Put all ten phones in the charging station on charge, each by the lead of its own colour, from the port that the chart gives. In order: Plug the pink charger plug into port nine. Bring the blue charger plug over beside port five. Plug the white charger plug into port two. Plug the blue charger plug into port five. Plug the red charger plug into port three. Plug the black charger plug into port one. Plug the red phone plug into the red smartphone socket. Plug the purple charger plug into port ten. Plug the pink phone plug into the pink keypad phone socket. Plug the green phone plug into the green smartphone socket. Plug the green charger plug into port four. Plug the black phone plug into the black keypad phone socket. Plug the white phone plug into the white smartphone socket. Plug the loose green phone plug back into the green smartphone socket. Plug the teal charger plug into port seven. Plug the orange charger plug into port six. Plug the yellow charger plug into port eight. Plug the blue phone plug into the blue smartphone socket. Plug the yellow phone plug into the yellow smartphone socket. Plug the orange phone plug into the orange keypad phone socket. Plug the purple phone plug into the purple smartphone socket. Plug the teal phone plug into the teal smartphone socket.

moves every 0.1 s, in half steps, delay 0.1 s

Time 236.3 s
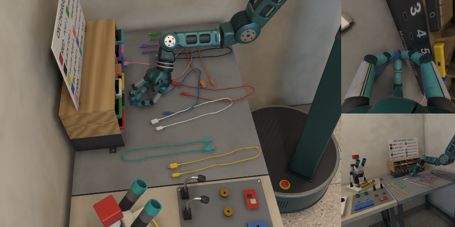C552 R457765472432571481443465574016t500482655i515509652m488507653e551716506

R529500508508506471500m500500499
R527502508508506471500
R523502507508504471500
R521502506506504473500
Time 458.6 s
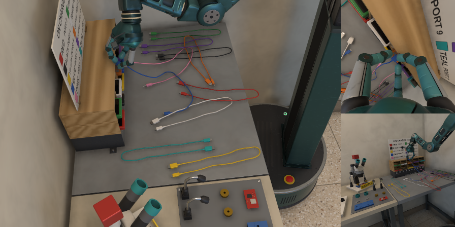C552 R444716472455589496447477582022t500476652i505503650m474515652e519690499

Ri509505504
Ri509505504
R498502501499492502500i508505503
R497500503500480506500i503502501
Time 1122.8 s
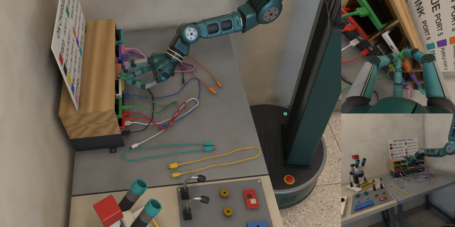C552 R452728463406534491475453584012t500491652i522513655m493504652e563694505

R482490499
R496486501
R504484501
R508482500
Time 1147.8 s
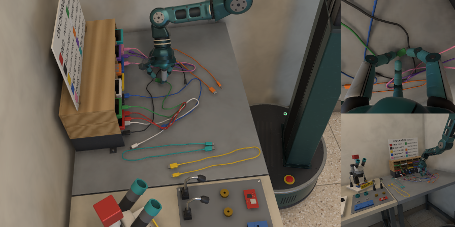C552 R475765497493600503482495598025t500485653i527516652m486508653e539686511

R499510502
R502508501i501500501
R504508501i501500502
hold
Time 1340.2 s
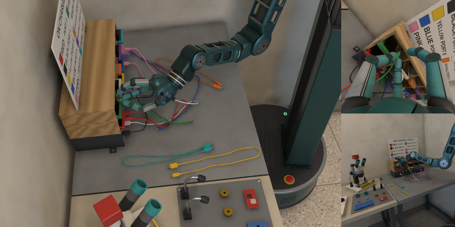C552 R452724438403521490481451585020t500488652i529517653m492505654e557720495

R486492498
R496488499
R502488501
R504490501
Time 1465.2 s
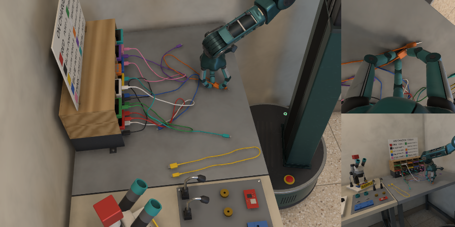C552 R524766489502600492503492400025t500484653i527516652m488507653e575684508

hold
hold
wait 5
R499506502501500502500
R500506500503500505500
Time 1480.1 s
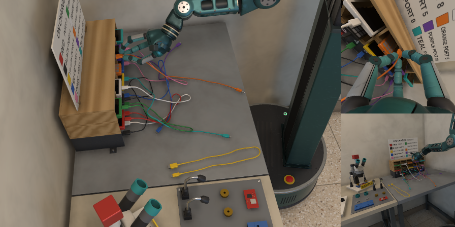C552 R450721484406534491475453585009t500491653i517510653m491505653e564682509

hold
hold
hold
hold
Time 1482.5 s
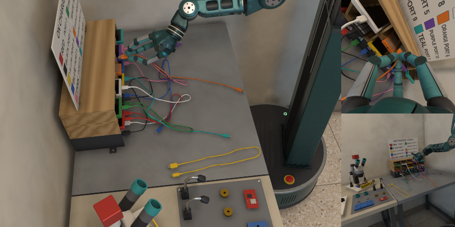C552 R456723484406534491475453585002t500491653i508505653m491505653e571683509

R500500500
hold
hold
hold
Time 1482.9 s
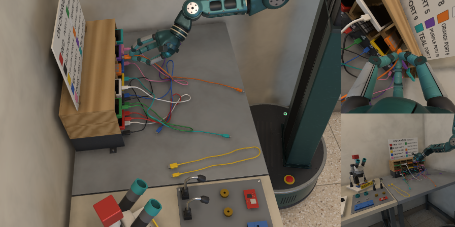C552 R456723484406534491475453585002t500491653i508505653m491505653e571683509

R502500501
R500508500e500508500
R500524500e500522500
R500538500e500536500
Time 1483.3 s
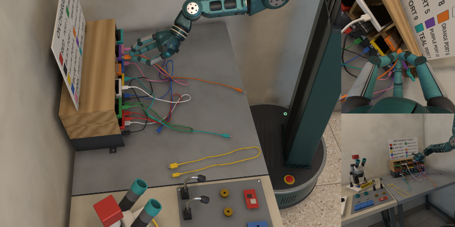C552 R456724484406534491475453585002t500491653i508505653m491505653e571685509

R500550500e498542499
R500552500e498542499
R500546500e498542499
R500542500e500542500
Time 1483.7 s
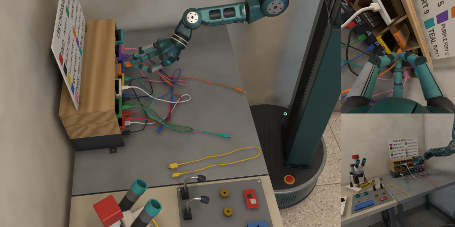C552 R456734484406534491475453585002t500491653i508505653m491505653e570694509

R500542500e500542500
R500542500e500542500
R500540500e500542500
R500540500e500542500
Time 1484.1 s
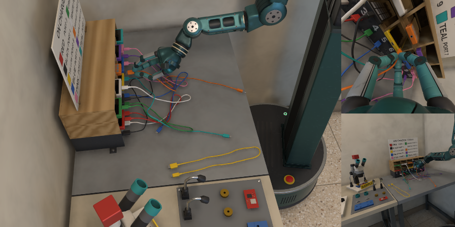C552 R456743484406534491475453585002t500491653i508505653m491505653e570703509

R500540500e500542500
R500532500e502542501
R500518500e502532501
hold
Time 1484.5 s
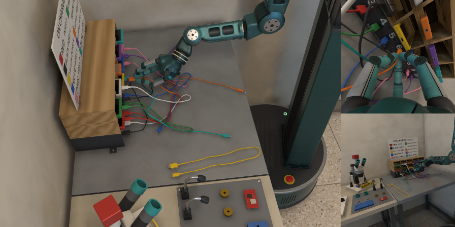C552 R456751484406534491475453585002t500491653i508505653m491505653e571711509

hold
hold
hold
hold
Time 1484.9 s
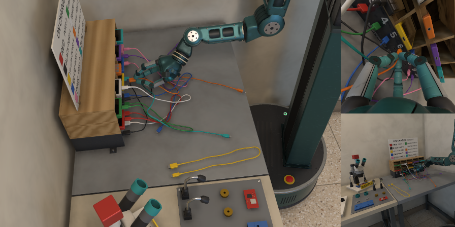C552 R456751484406534491475453585002t500491653i508505653m491505653e571712509

R500520500501500502500
R498536499501502504500
R494542498502504507500
R490536499
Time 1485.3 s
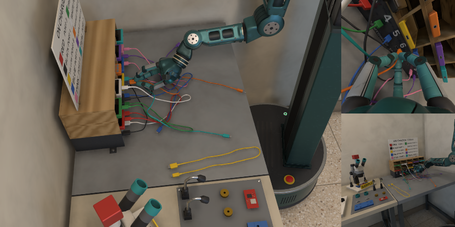C552 R456757484405531493477452585002t500491653i508505653m491505653e569711509

R494522500501502502500
R498508501
hold
hold
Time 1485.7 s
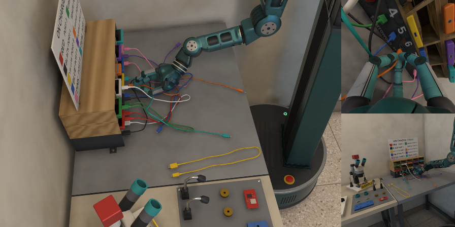C552 R455760484405530494479451585002t500491653i508505653m491505653e568711509

hold
R500500500
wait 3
R490500497
R482502497499502502500
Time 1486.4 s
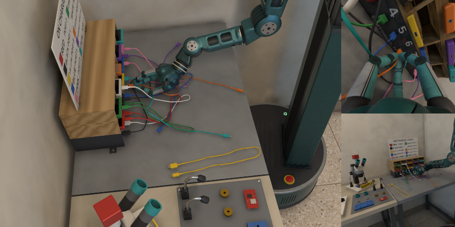C552 R454760484405530494479451585002t500491653i508505653m491505653e567711509

R484502498
hold
hold
hold
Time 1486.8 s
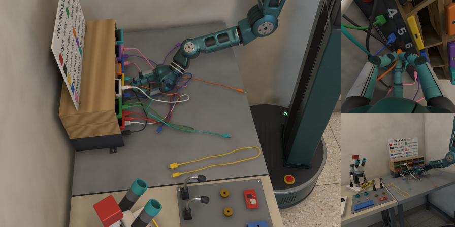C552 R452760484405530494480451585002t500491653i508505653m491505653e565711508

hold
hold
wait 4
R498500501499498502500
R495500503
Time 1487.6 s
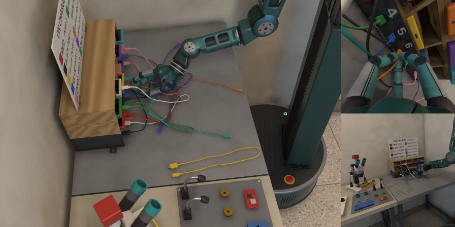C552 R452760484405529494480451585002t500491653i508505653m491505653e565711508

R494500500
R494502498
R496502499
hold
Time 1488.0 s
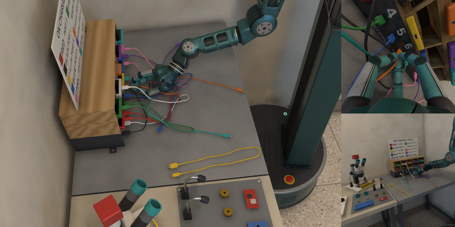C552 R451760484404529493479451585002t500491653i508505653m491505653e564711508

R498500501
R496498501
hold
R496498499
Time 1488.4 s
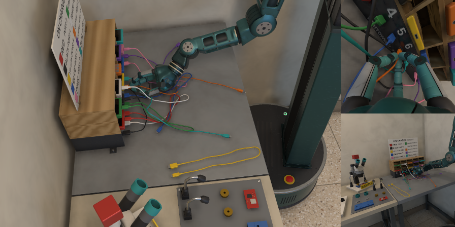C552 R451760484404529493479451585002t500491653i508505653m491505653e564711508

R496498499t500501500i498499499m503498499
R494498498t500501499m504498498
R494500500t500502499i497498498m505497497
R494500500t500503498m507496496
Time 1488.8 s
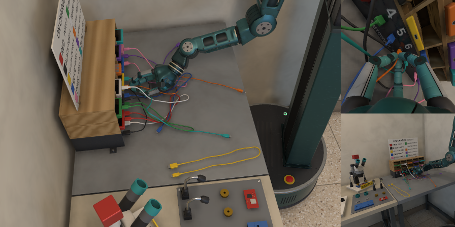C552 R451760484405529493479451585002t500491653i508504653m491505653e563711508

Rt500504498i497498498m508495496
R494498498t500505498m509495495
hold
hold
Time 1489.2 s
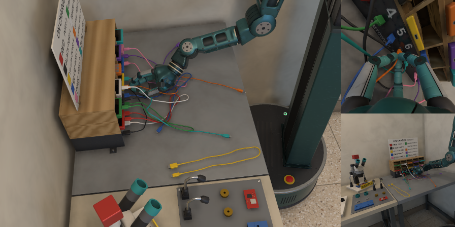C552 R451760484405529493479451585001t500491653i507504652m491505653e563711508

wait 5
R492498500
R492496500
R490496499
R489498501
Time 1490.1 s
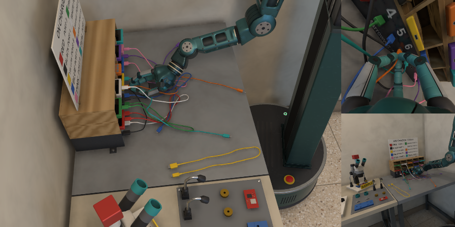C552 R451760484405529493479451585001t500491653i507504652m491505653e563710508

R487498501
R487500501t500502500i501501501m503498499
R488500499t500502499m504498498
R486498498t500503499i502501502m505497498
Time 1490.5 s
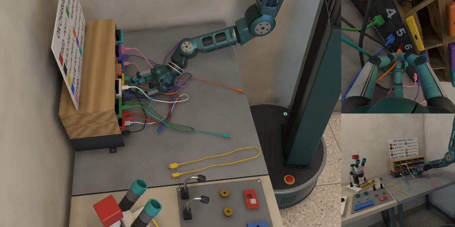C552 R450760484405529493479451585002t500491653i507504652m491505653e562710508

R486494498t500504499m507496497
R484494498t500505498m508495496
R484494498i499500500m509495495
R482494497
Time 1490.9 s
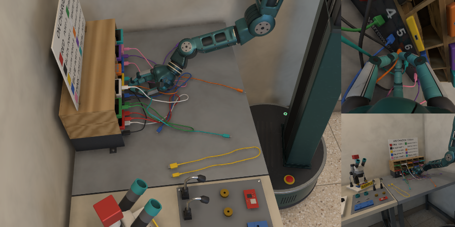C552 R450760484405530493479451585003t500491653i509505654m491505653e562710508

R482496499
hold
R479494500t500501499i498499497
R480494498t500502499
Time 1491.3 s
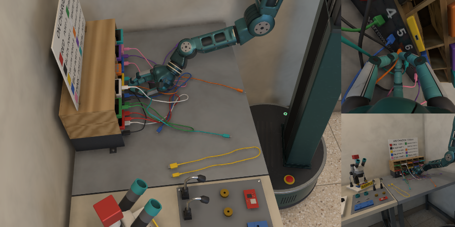C552 R450760484405530493479451585003t500491653i508505653m491505653e562710508

Ri497498497
R486496498t500504499i497498498
Rt500505499i497498499m506497497
Rt500506498i496498500
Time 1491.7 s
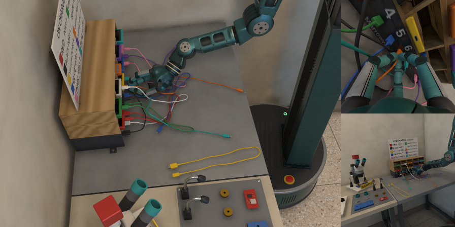C552 R449760484405530493479451585002t500491653i507504651m492505653e561710508

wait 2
Rt500502499i501501501
Rt500502498i502501501
Rt500503498i503502501
Rt500504497
Rt500506497i503502501
R486494498t500507497m504497498
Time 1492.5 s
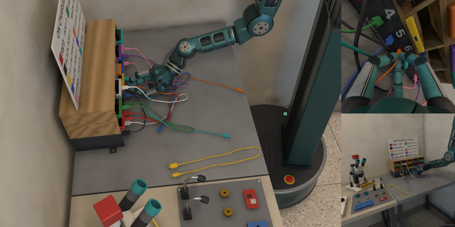C552 R449760484405530493479451585003t500490652i510505653m492505652e561710508

hold
Rt500502500i497498499
R484496500t500503501
hold
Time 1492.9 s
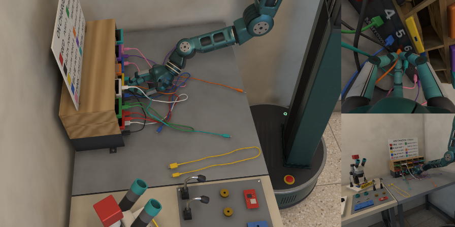C552 R449760483405530493479451585003t500491653i509505653m491505653e561710508

Rt500504500
Rt500504499i497498499
Rt500504498
R483494501
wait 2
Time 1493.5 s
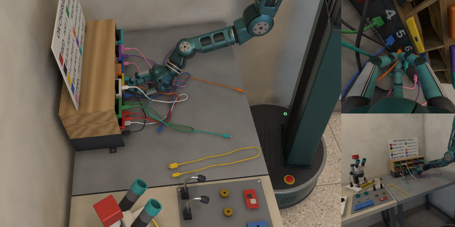C552 R449760483405530493479451585002t500492653i508504653m491505653e561710508

hold
R487496501t500499499i501500499m501499499
R493498502t500493499i506504499m496502499
R498500501t500486499i512507499m490506499
R502502501t500484499i512507500m487508500
R506502500t500486499i507504500m487507500
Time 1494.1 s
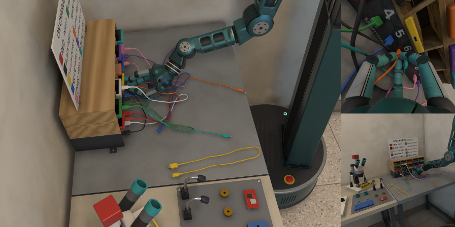C552 R448760484404529493479451585017t500482652i515509652m487508651e561710508

R508500500t500491500i502501501m490506501
R516500502i499499500m496502501
R524500503t500506499i491495496m508495498
R536496504t500515496i483490491m517490493
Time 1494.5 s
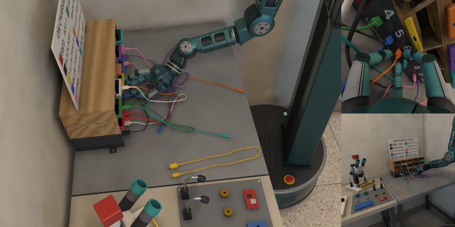C552 R450759484404529493479451585030t500473651i518511652m481511651e564711509

R541490503t500517494i482489489m519489490
R527490501t500512496i488493493
R510496501t500490506i513508507m488507507
Rt500485508
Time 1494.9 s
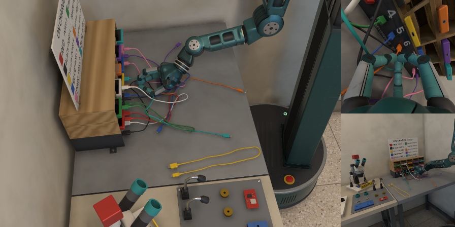C552 R457758484404529494480451585003t500488648i507504647m492504647e570712509

R500502500t500485507
Rt500491503
Rm498501500
Rt500498500
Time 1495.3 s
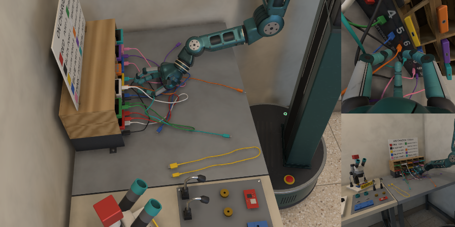C552 R457758484404529494480451585029t500473655i519511652m482510653e570712509

Rt500500499
Rt500502499
Rt500502499
R506486502t500508499i496498500m504498500
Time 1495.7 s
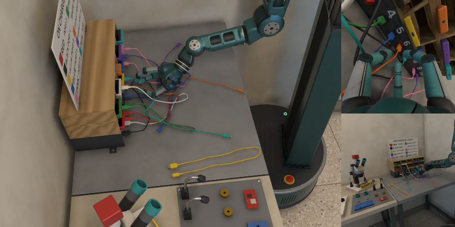C552 R457758484404529494480451585029t500475654i519511652m481511652e570712509

R515458504t500508499
R527434506t500507499i496498500m504498500
R541420503498502501500t500502499i499499499m501499499
R554416499493502502500t500508497i491495496m509495496
